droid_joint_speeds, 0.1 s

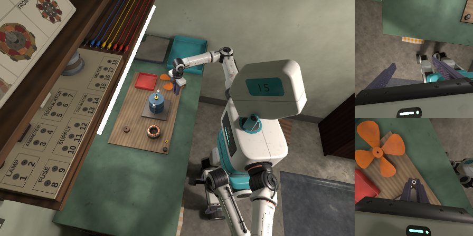R joints 119 97 -122 111 -94 88 -17, 331 -494 921, 0 0 -100, -52 85 0, 15. L joints 114 67 -83 138 118 -101 75, 272 240 1080, 0 0 -100, 0 -100 0, 128. Torso joints 387. Base. Camera 484 462 2103, -10 -53 -84, -99 9 6

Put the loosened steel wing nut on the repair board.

[-0.26, -0.03, -0.20, -0.07, -0.12, -0.45, -0.01, 1.00, 0.00, 0.00, 0.00, 0.00, 0.00, 0.00, 0.00, 0.00, 0.000, 0.000, 0.000, 0.00]
